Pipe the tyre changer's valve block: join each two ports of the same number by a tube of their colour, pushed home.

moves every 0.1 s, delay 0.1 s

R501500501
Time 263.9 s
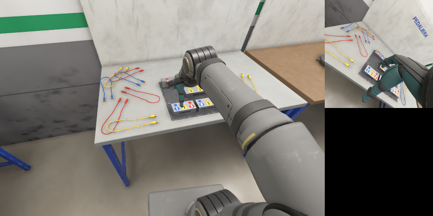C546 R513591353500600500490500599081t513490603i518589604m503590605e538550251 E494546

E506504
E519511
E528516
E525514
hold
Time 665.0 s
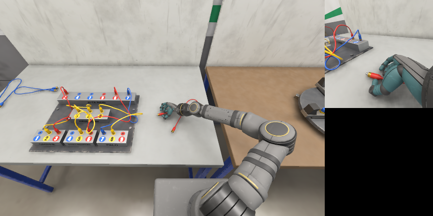C550 R496664376428567482475500597018t514518591i514561591m505536563e584603306 E500550

Rt500503500i500498501
Rt500505500i500496501
hold
Ri500495500
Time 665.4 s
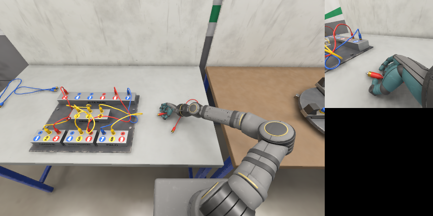C550 R496664377428567482475500597014t514521591i514559592m505536563e584603306 E500550

Ri500495500
Ri501495500
Rt500502500i501495500
Rt500503500i501495500
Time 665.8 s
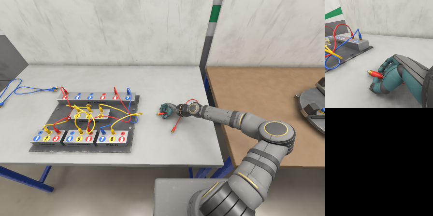C550 R496665376428567482475500597009t515523591i515553592m505536563e584603306 E500550

Rt500503500i500495500
Rt499504500i500495500
Rt499499500i500499500
Rt500504498i501496498m500500499
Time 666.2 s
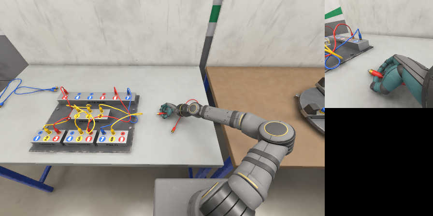C550 R496665376428567482475500597005t515525591i515549592m505536563e584603306 E500550

Rt501509496i502491495m500500497
Rt501512494i502489493
R500499500t500508497i501492496m500500497
R500490500t500508497
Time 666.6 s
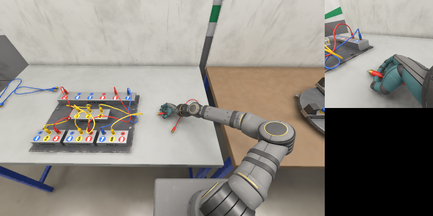C550 R496665376428567482475500597003t515526590i516548591m505537561e584603306 E500550

R500479500m500500497
R500467500t500507497i501494497
R500461501t501506498i501495498
R500469500m500500497
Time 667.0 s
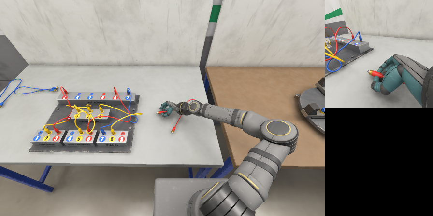C550 R496659376428567482475500597004t514526590i515548591m505538560e584598304 E500550

R500481500
hold
hold
Ri501494497m500500497
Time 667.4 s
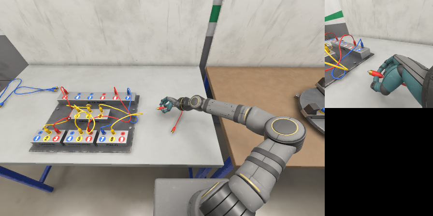C550 R496652376428567482475500597004t515526591i515548592m505538558e584595304 E500550

hold
R500497500
R497485498501498498500
R493472495502494496500m500500498e495483497
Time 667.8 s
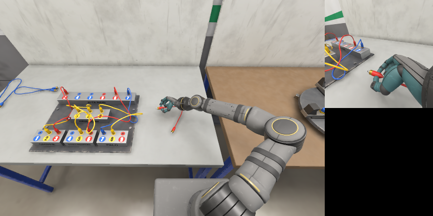C550 R496652376428567482475500597004t515526591i515548592m505538556e584594303 E500550

R486460491504487490500e489474499
R480454487506479485500
R476453484508474481500t500508497i501493497m500500498
R474455483510471479500t500507497i501494497
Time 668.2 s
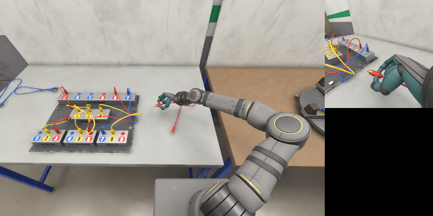C550 R493643374436573477465499594004t515526591i515548592m505538554e581588303 E500550

R474459482512470479500t501508497i502492496
R474461482513470480500t501506498i501494497
R475464482514470481500
R476466483516470482500
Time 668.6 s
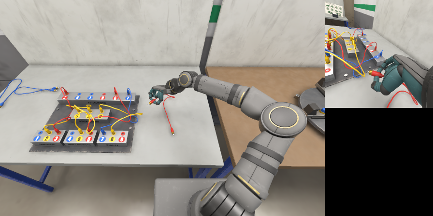C550 R486630369462588470438500579004t514527590i516548592m505538553e573580306 E500550

R476468482517470483500
R476470481518470485500
R476472480519470486500
R475475479520470488500e479490502
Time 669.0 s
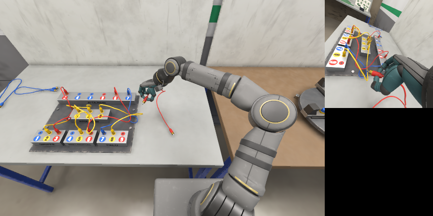C550 R479621363488597479417502555004t514527590i515548592m505538553e565575307 E500550

R474477478521470489500e482491501
R473481476522471491500e484492499
R472484474523471492500e486491498
R471488473523471494500
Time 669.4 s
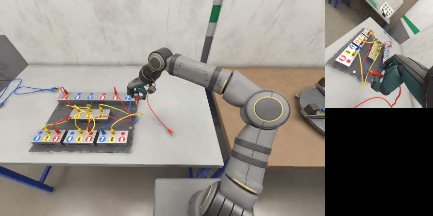C550 R471613358505600499404505527004t514527590i515548592m505538553e559572308 E500550

R470493472524471496500
R470499472524471498500
R470507472524471500500
R472516473524471501500
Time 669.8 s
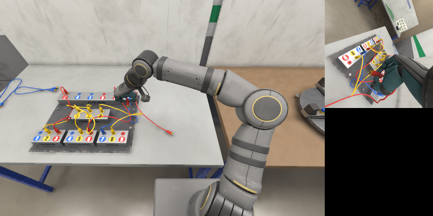C550 R462611350507596526400507498004t514527590i515548592m505538553e555569307 E500550

R476527476524471503500
R481538480523472504500i501493496
R488549486521473506500t500506498i501494497
R493556490518477506500e509516510
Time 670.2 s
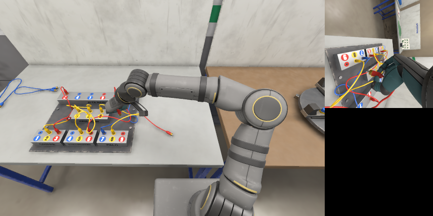C550 R453617343493586550405510470004t515526590i515548592m505538553e556570308 E500550

R497558493512483505500
R498555495i502493496
R499547496t501508497i502492495
R500537498t501509496i502491494
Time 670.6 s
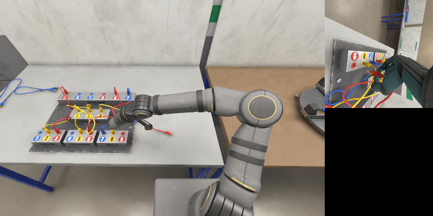C550 R451636341477576561413512452004t514527590i516548592m505538553e556574311 E500550

R501523499t501506498i500494497
hold
R501505500
hold
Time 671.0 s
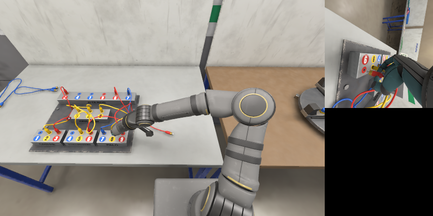C550 R451643341476576561413512451004t514527590i515548592m505538553e554573311 E500550

hold
hold
hold
hold
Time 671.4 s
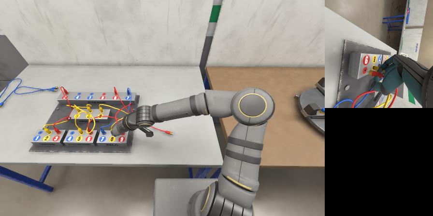C550 R451644341476576560413512452004t514527590i515548592m505538553e554573311 E500550

R501499501
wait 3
R501500501502501504500
R502502500502500507500e498489492
R502505498502499509500e509505501
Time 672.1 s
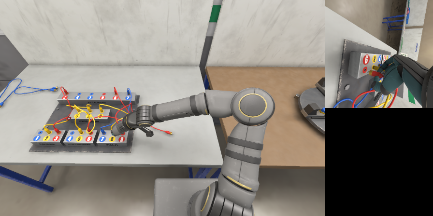C550 R451644341476575561413511452004t514527590i515548592m505538553e553571309 E500550

R502505498502499511500e523529514
R501504499502500509500
R501502501
R500502502
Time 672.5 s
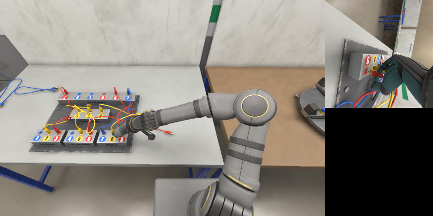C550 R451646340469572562413504452004t514527590i515548592m505538553e558577312 E500550

R500503501
R501504501
R501504500
R501504500
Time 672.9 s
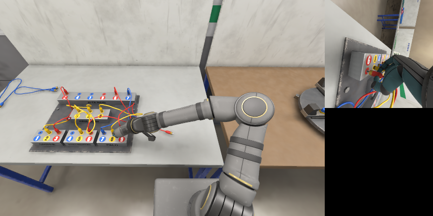C550 R451646341467570563412502452004t514527590i515548592m505538553e560581314 E500550

Ri502493496
Rt501507497i502492495
Rt502508497i502491495
Rt502510496i501490494
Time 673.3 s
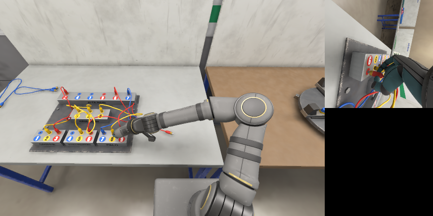C550 R451647341467570563412502452004t513527590i516548592m505538553e560582315 E500550

Rt502511495i501489493
Rt503514493i502486491
R502503502t504518490i504483488
R503505502i503482487
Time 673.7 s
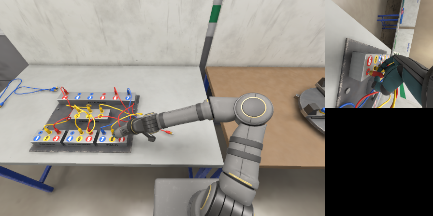C550 R451647341467570563412502452003t513527590i516548592m505538553e560582315 E500550

R503506503t504519490
R503507503
hold
hold
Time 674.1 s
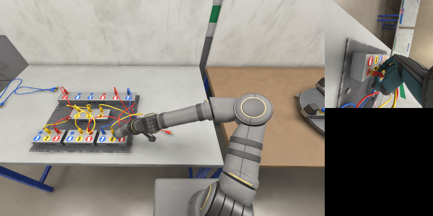C550 R451648341467570563412502452003t513528589i515548592m505538553e560583315 E500550

R503505503
hold
hold
R503507503t505524484i506476480
R503508503t506526481i507474477
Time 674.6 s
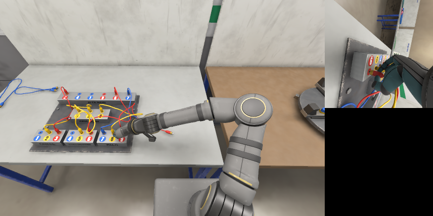C550 R451648341467570563412502452002t513528589i515548592m505538553e560583316 E500550

R503510504
R504511504t506527481
Ri507473476
hold
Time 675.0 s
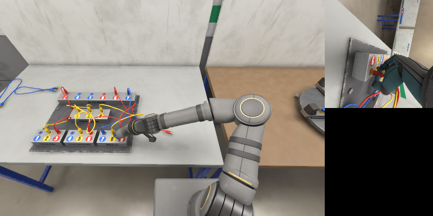C550 R451649341467570563412501452002t514529589i515549592m505538553e561584316 E500550

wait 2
R501503501
R500499500
Rt504518489i505479484m500499502
R500499500501500500500t501503498i501496495m500500505
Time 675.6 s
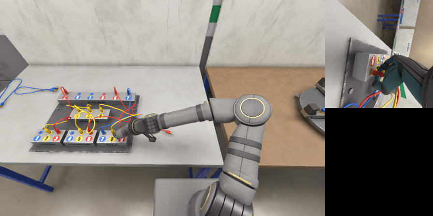C550 R451649341467570563412502452001t514530589i515549593m505538553e560584316 E500550

Rt500490502i499510499m500498507
Rt499488502i498512499m500500507
Rt499486503i498513500m500500507
Rt499493500i499506500m500500508
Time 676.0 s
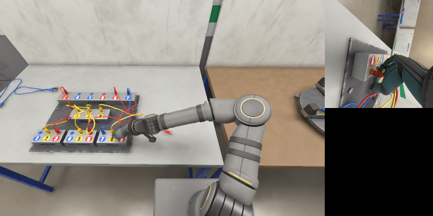C550 R451649341467570564412502452013t514521591i514558591m506537558e561585316 E500550

R500500501t500498499i500501500m499500507
Rt500501499m499501506
R501498499
R502495496t500501500
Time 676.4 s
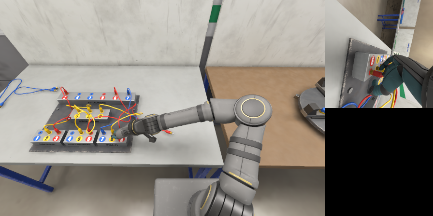C550 R451648341467569564412502452019t514517591i514561591m505536563e561585316 E500550

R505487490
R509476485
R513461480m500501499
R514449478m500500498e507446452
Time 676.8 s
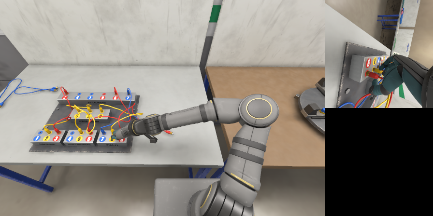C550 R453644338467570564412502452019t514518591i514561591m505537566e563582314 E500550

R512442480m500500497e515464459
R509439483e522491476
R506441488m500499498
R505447492
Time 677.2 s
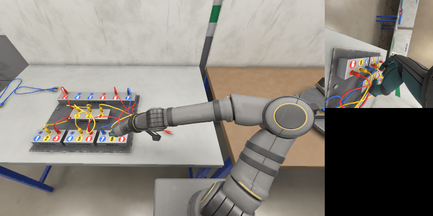C550 R456626332467569564412502453018t514518591i514561591m505537563e566570302 E500550

R504463495
hold
R501492499
hold
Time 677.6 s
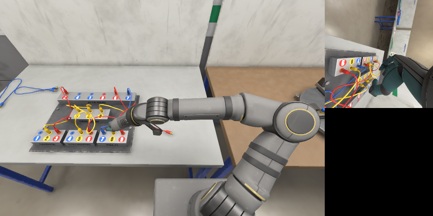C550 R457615330467570564412502452018t514518591i514561591m505536562e571573301 E500550

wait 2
R501500501499500500500
R500501500498500501500
R500501498495501502500e500499498
R499502496492502503500e499495495
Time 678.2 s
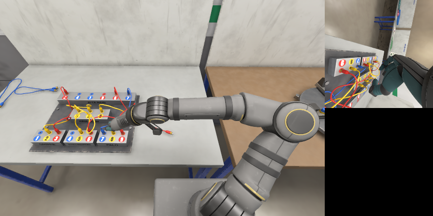C550 R457615330467570563412502452018t514518591i514561591m505536562e572574302 E500550

R499503494487504505500e499492492
R499503495483506507500e499490491
R498502497480508510500e499489489
R498499501477512512500e498487487
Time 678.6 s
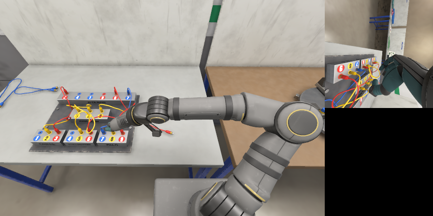C550 R457616328466575556411493455018t514518591i514561591m505536562e571572300 E500550

R498497507475516515500e497486485
R500494516474521517500e496484483
R504493527474527519500e495483482
R510493540474534521500
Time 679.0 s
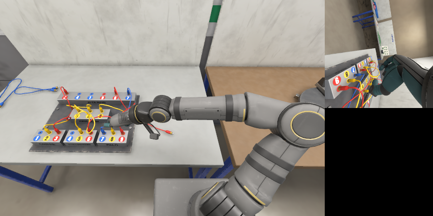C550 R456616329461582541408470473018t514518591i514561591m505536562e570567295 E500550

R519494553475541521500e491482480
R530497564477547521500e489482479
R545501573480553518500e487481478
R562507576482558516500e486482478
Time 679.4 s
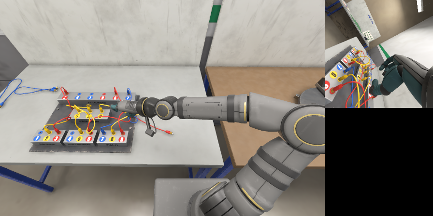C550 R459614342457584534416449519018t514518591i514561591m505536562e568562290 E500550

R578513574484561512500e485483479
R593519566485563509500e483484480
R605524554486564506500e482485481
R614524541487568505500e475483481
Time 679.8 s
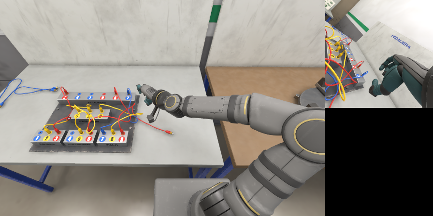C550 R481617365468585542453447571018t514518591i514561591m505536562e564557283 E500550

R621517528491573508500e464481481
R623506513498577509500e454480480
R618494498506576509500e449482480
R608485485512571507500e450486482
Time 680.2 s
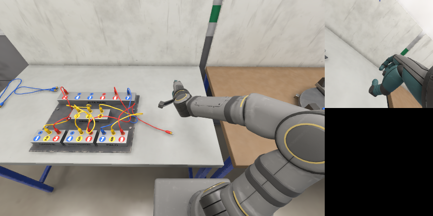C550 R517623376494589546519456588018t514518591i514561591m505536562e556552277 E500550

R592479475515562505500e455490484
R575477471516552503500e462494487
R557478471514542501500e470497489
R540483476511531500500e478499492
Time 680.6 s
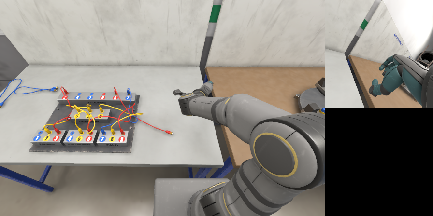C550 R548618371523583551573450548018t514518591i514561591m505536562e542548272 E500550

R524488483508520500500e486500495
R513493490
hold
hold
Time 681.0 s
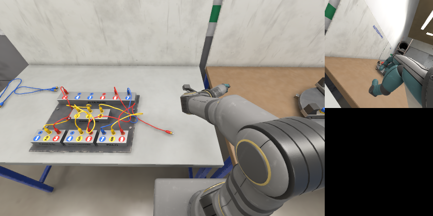C550 R559614365537578551582447521018t514518591i514561591m505536562e535548270 E500550

hold
hold
R500500501
B500504500
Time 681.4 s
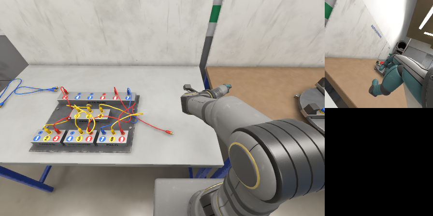C550 R560613364538577551582447520018t514518591i514561591m505536562e533548269 E500550

B500514500
B500529500
B500543500
B501554500
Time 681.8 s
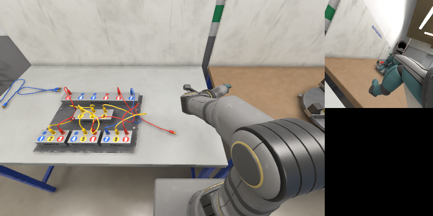C550 R559613364537577551582447520018t514518591i514561591m505536562e533548270 E500550

B501561499
B501564499
B501564499
B501560500
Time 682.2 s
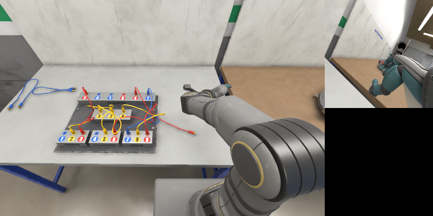C550 R560613364538577551582447520018t514518591i514561591m505536562e537548270 E500550

B500552500
B500541500
B500528500
B500514500
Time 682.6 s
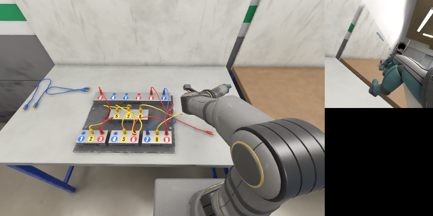C550 R560613364538577551582447520018t514518591i514561591m505536562e536548270 E500550

B502510500
B505518500
B509534500
B512548501
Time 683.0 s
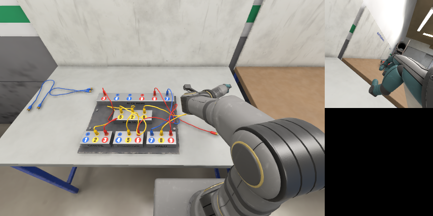C550 R559613364537577551583447520018t514518591i514561591m505536562e533548270 E500550

B515557501
B515560501
B515557501
B512549501
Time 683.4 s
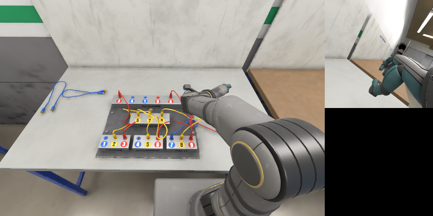C550 R560613364538577551582447520018t514518591i514561591m505536562e537548269 E500550

B510537501
B506522500
hold
hold
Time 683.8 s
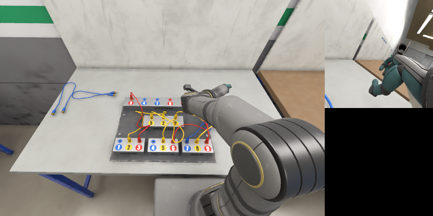C550 R560613364538577551582447520018t514518591i514561591m505536562e536548269 E500550

hold
hold
hold
hold
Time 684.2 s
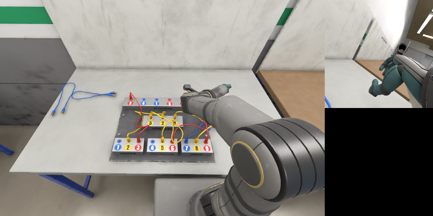C550 R560613364538577551582447520018t514518591i514561591m505536562e534548270 E500550

hold
R502499501501501501500
R508496501505507505500
R521490500512518514500e514500505
R540486497521534524500e524502509
R558488490528552534500e532504515
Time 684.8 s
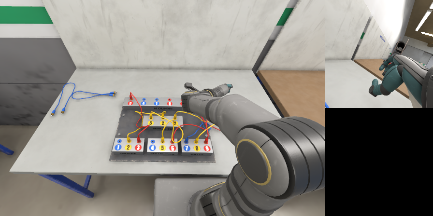C550 R561612365537577552586450513018t514518591i514561591m505536562e537548271 E500550

R570500479531569540500e545509524
R574517467529583541500e553516533
R566534457522591537500e554523541
R551544452511594531500e549530547
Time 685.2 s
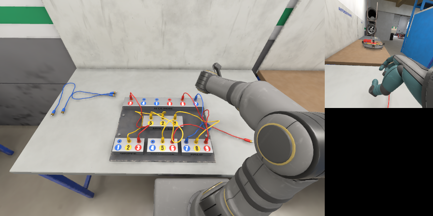C550 R583612358543576549577498436018t514518591i514561591m505536562e552551279 E500550

R532546453501590523500e541535549
R516541459492581516500e532537548
R504532468488566510500e523535542
R498522478487549505500e515529532
